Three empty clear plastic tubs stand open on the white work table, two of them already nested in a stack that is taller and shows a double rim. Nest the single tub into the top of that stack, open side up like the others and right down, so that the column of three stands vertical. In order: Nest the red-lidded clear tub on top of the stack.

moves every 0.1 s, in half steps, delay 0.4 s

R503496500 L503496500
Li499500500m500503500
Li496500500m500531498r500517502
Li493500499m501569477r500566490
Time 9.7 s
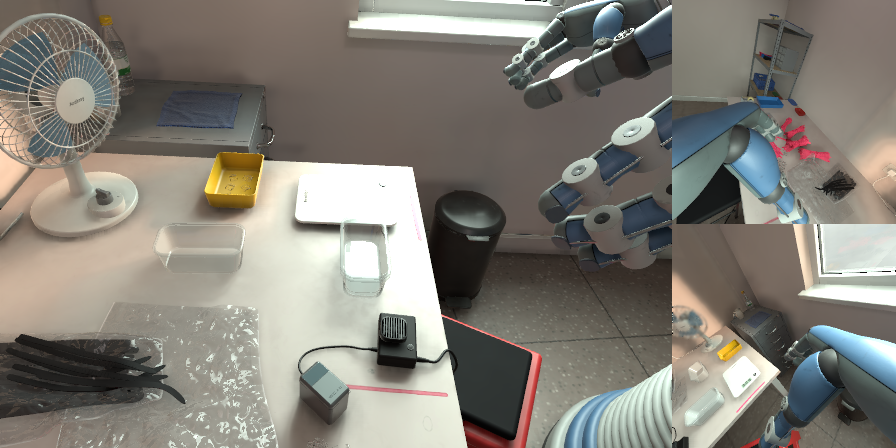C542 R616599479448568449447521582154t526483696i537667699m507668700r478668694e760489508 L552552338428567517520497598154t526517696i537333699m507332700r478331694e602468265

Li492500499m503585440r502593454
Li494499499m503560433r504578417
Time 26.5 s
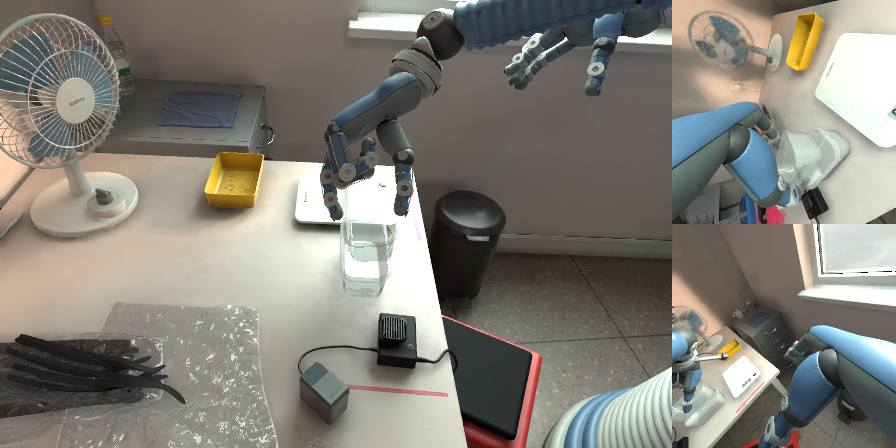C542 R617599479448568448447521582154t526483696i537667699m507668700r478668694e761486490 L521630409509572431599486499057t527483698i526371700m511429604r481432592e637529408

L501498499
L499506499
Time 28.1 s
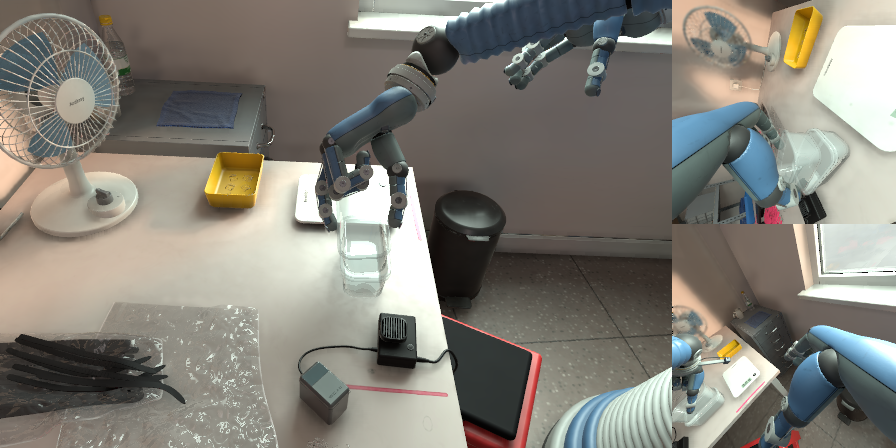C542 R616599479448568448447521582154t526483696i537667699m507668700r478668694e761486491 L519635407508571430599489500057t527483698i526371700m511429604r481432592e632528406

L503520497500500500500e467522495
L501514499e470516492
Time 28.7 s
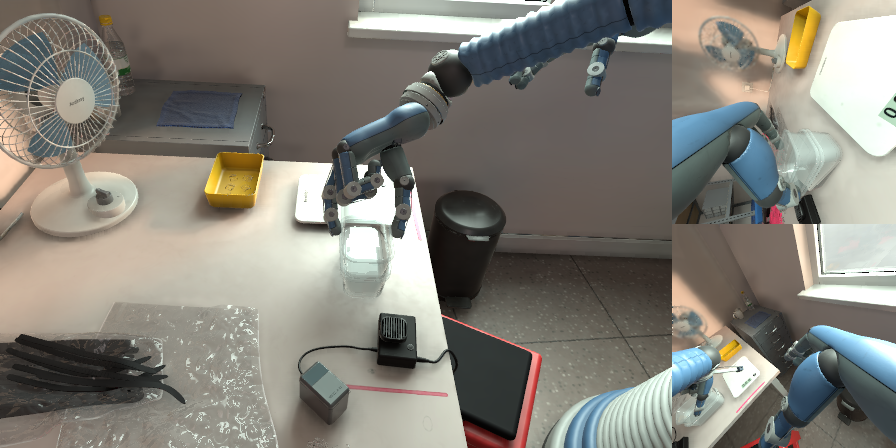C542 R617599479448568448447521582154t526483696i537667699m507668700r478668694e761486491 L521641408499568427600500499057t527483698i526371700m511429604r481432592e635532409

Lt501494500
hold
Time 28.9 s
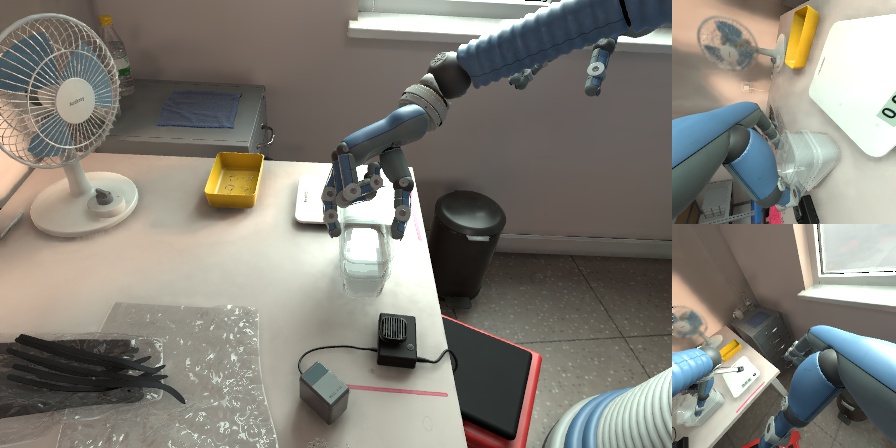C542 R617599479448568448447521582154t526483696i537667699m507668700r478668694e761486491 L521642408499568427600500499057t526482698i526371700m511429604r481432592e633532408

Lt500494500i500505500
Lt500495500i500504500
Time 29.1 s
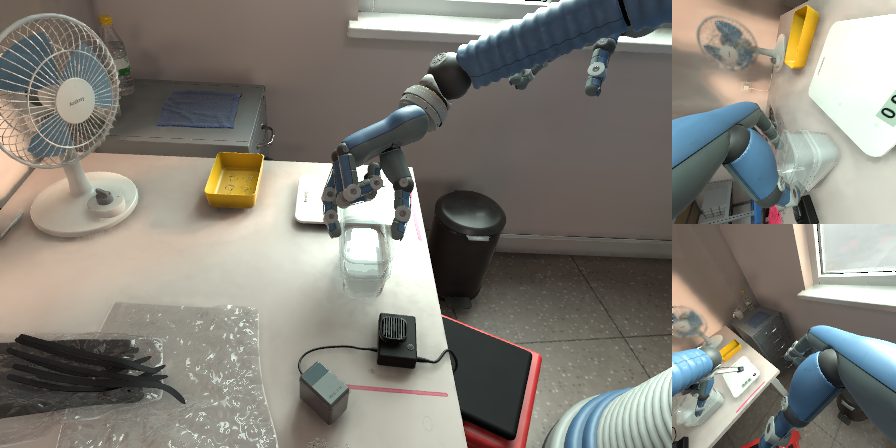C542 R617599479448568448447521582154t526483696i537667699m507668700r478668694e761487490 L521642408499568427600500499056t526482698i526371700m511429604r481432592e633532407

Lt500499500i500501500
Lt500501500i500499500
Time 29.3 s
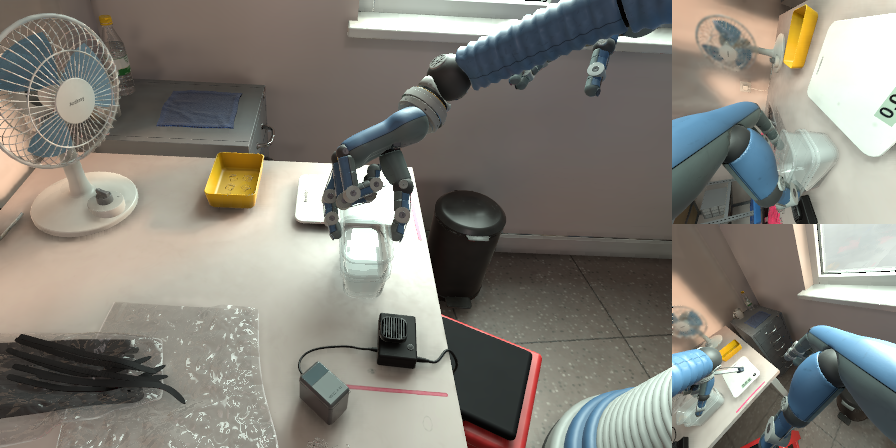C542 R616599479448568448447521582154t526483696i537667699m507668700r478668694e761486490 L521643408500568427600500499054t526481698i526372700m511429604r481432592e632532407

Lt500503500i500498500
Lt500504500i500497500
Lt500505500i500496500
Lt500505500i500492500m500501507r500502506
Lt500503500i500494500m500500510r501503510
Lm500500510r501502510
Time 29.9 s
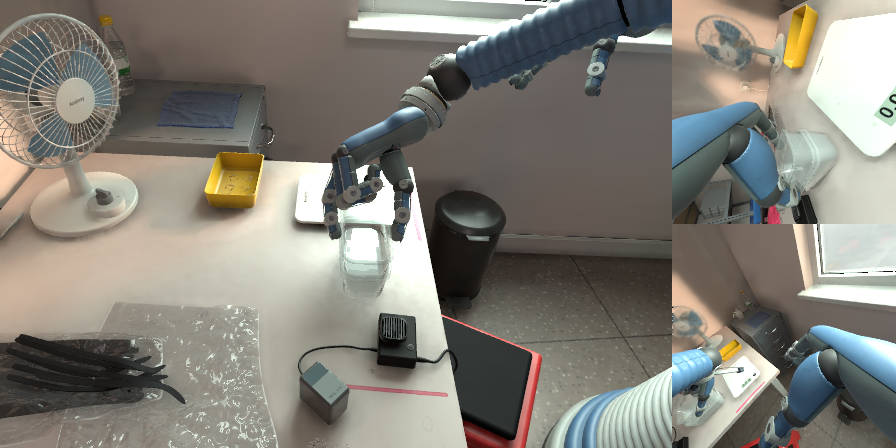C542 R617599479448568448447521582154t526483696i537667699m507668700r478668694e761486490 L521643408500568427600500499057t526483698i526370700m511429604r481432592e632532407

Lm500500508r500501507
L501494499t500505500i500495500r500500504
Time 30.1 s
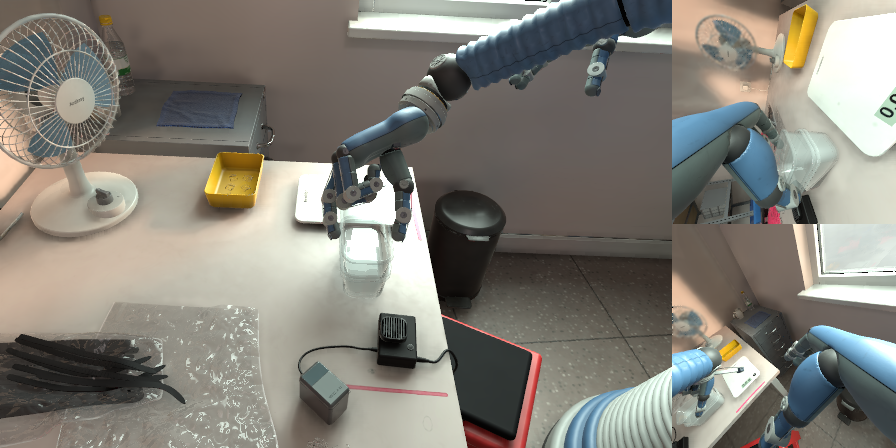C542 R617599479448568448447521582154t526483696i537667699m507668700r478668694e761486490 L521643408500568427600500499061t526486698i526368700m511429605r481432592e632531407

L501480499t500512500i500487500m500500503r500500503e483500492
L501460499e476482484
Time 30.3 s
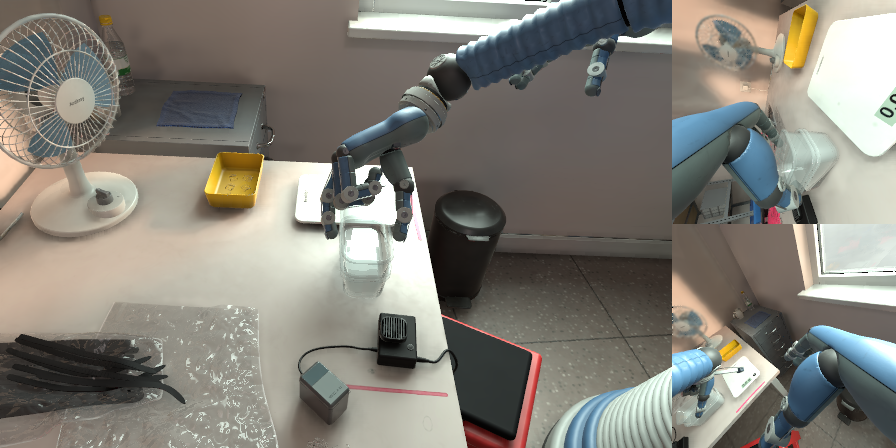C542 R617599479448568448447521582154t526483696i537667699m507668700r478668694e761486490 L521643408500568427600500499065t526488698i526363700m511430613r481435600e632531407

L503434503m500500501e467458471
L505414507e461444460
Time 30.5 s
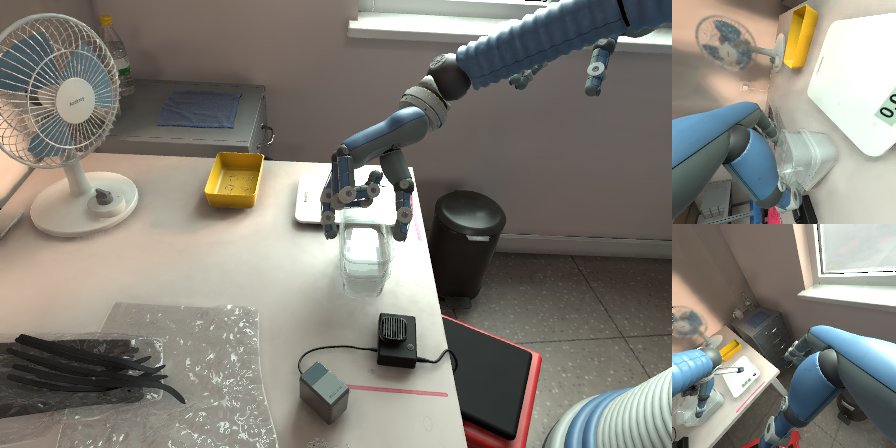C542 R617599479448568448447521582154t526483696i537667699m507668700r478668694e761486490 L521643408500568427600500499066t526488698i526363700m511430617r482435604e632531407

L511394518e455432449
L518382525e452430443
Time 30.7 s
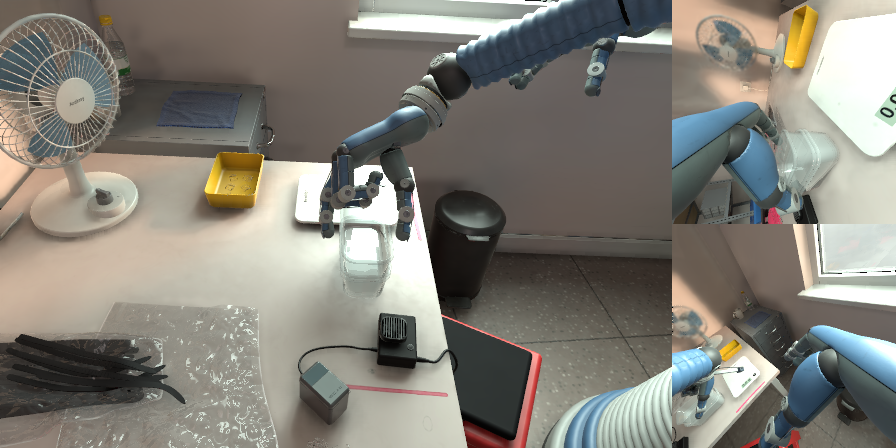C542 R617599479448568448447521582154t526483696i537667699m507668700r478668694e761486490 L521642408500568427600500499078t526496698i526354700m511430619r482435606e632531407

L531378531e463434448
L541382532t501500500e485444463
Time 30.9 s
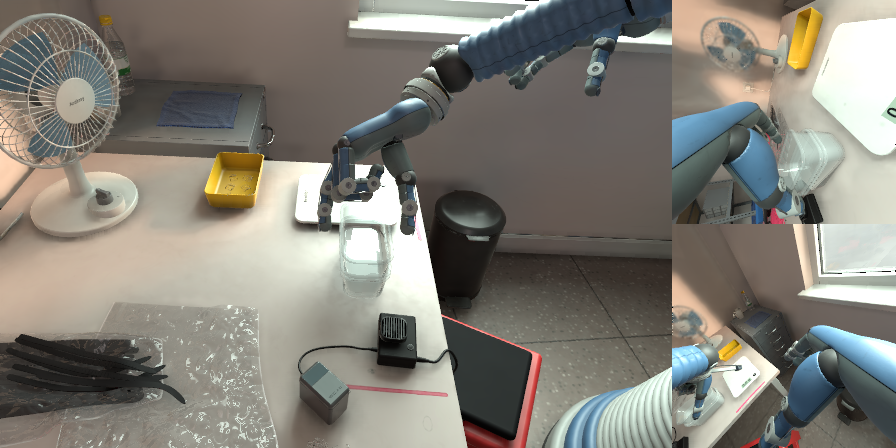C542 R617599479448568448447521582154t526483696i537667699m507668700r478668694e761486490 L522637409499568427600500499083t526499698i526350700m511430619r482435606e632527406

L550400528e494458473
L549420523e497470479
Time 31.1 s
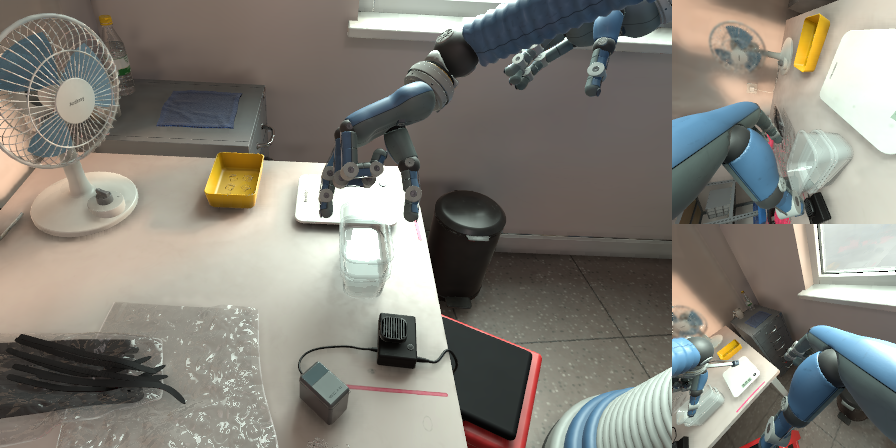C542 R617599479448568448447522582154t526483696i537667699m507668700r478668694e761486490 L522629410499568427600501499084t526500698i526350700m511430619r482435606e630521402

L539448513e489486485
hold
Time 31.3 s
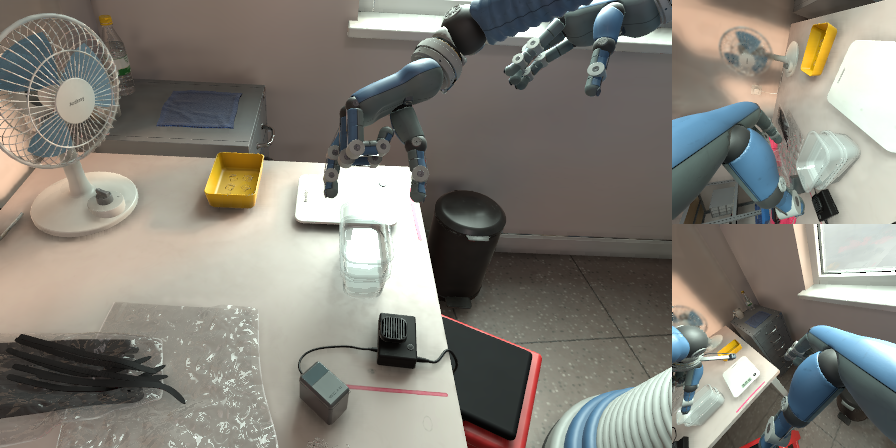C542 R617599479448568448447521582154t526483696i537667699m507668700r478668694e761486490 L524620413498568427600501498084t526500698i526350700m511430619r482435606e628514398

hold
hold
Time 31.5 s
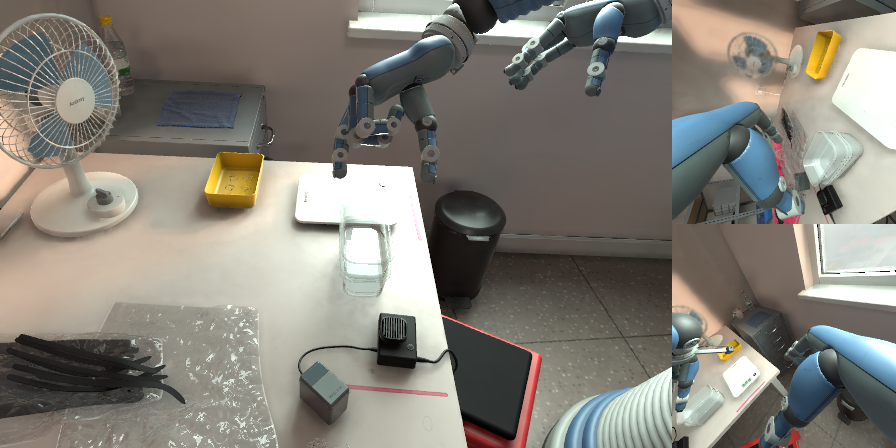C542 R617599479448568448447522582154t526483696i537667699m507668700r478668694e761486491 L528612415498569427600501498084t526500698i526350700m511430619r482435606e629508395

L501498499
hold
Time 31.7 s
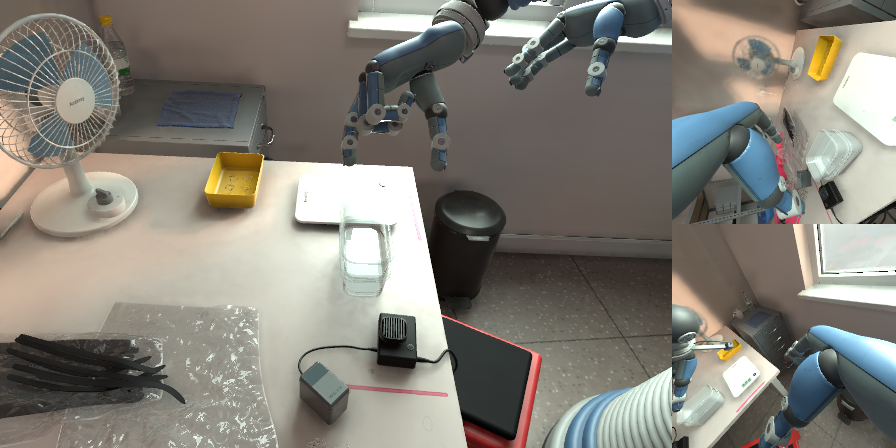C542 R617599479448568448447522582154t526483696i537667699m507668700r478668694e761486490 L531608416498569427600501498084t527500698i526350700m511430619r482435606e630504393

hold
hold
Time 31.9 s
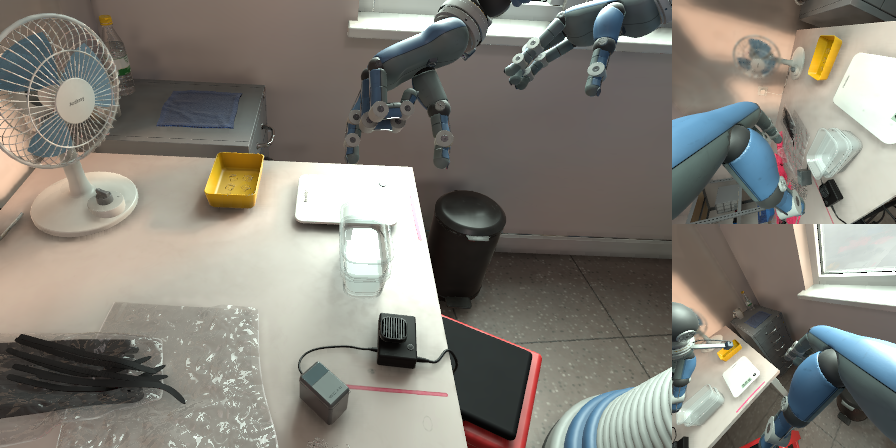C542 R617599479448568448447521582154t526483696i537667699m507668700r478668694e761486491 L532607416499568427600500499084t527500698i526350700m511430619r482435606e630503392

hold
hold
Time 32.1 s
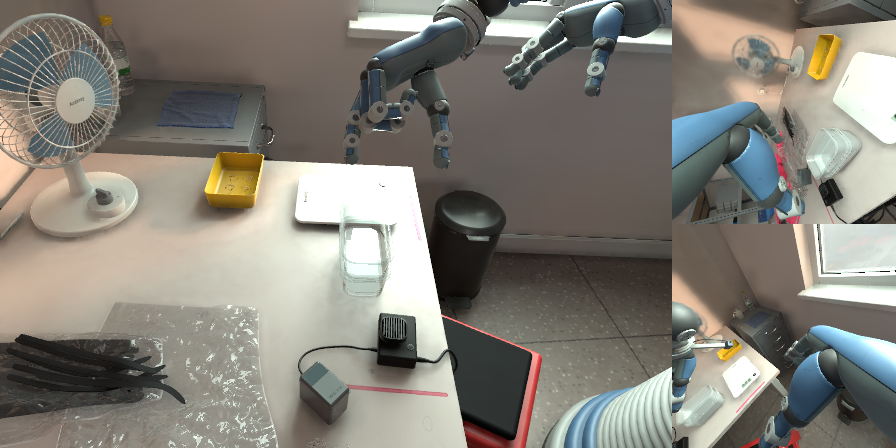C542 R616599479448568448447521582154t526483696i537667699m507668700r478668694e761486491 L532608417499568427600500499084t527500698i526350700m511430619r482435606e629504392

hold
hold
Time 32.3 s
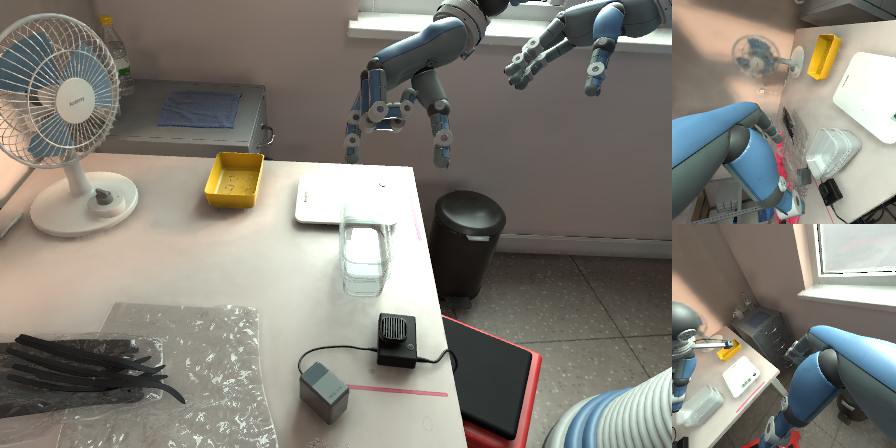C542 R617599479448568448447521582154t526483696i537667699m507668700r478668694e761486491 L532607417500568427600500499084t527500698i526350700m511430619r482435606e629504392

hold
hold
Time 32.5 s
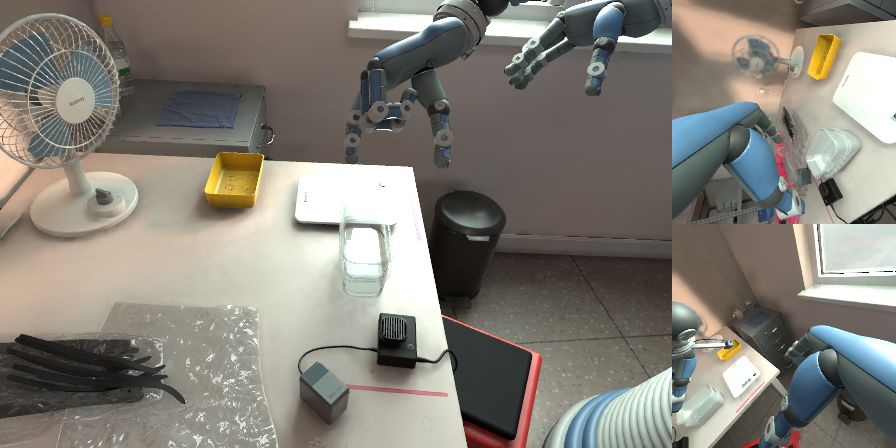C542 R617599479448568448447521582154t526483696i537667699m507668700r478668694e761486491 L532607417500568427600500499084t527500698i526350700m511430619r482435606e629504392

hold
hold
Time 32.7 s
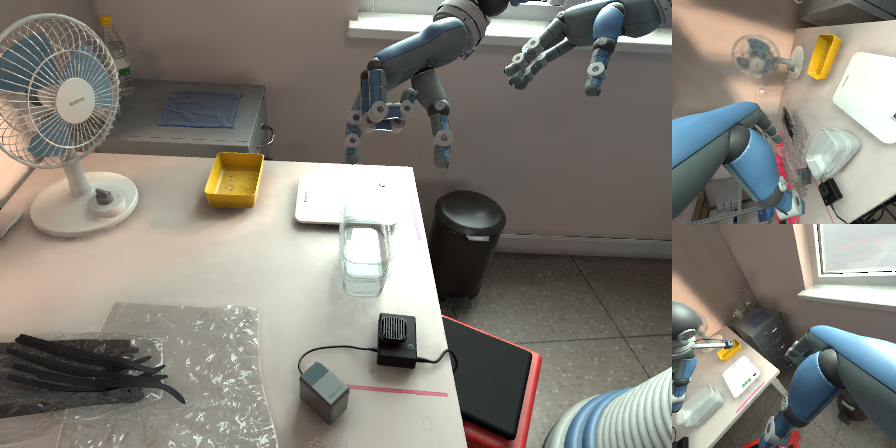C542 R617599479448568448447521582154t526483696i537667699m507668700r478668694e761486491 L532607417500568427600500499084t527500698i526350700m511430619r482435606e629504392

hold
hold
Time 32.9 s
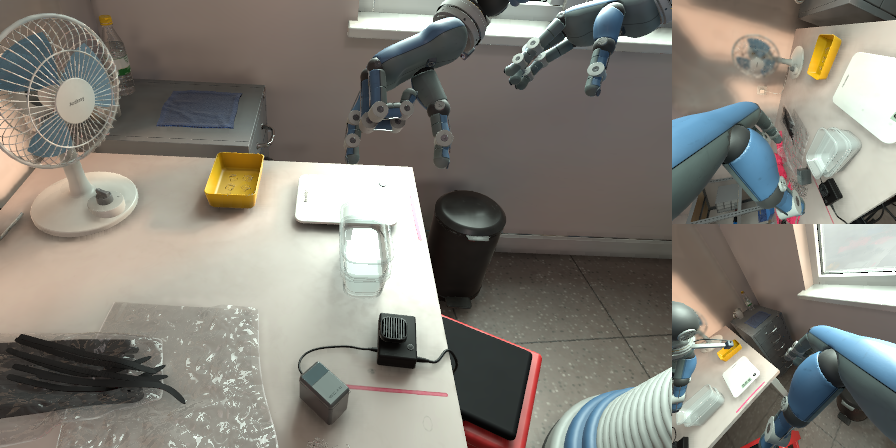C542 R617599479448568448447521582154t526483696i537667699m507668700r478668694e761486491 L532607417500568427600500499084t527500698i526350700m511430619r482435606e629504392

done
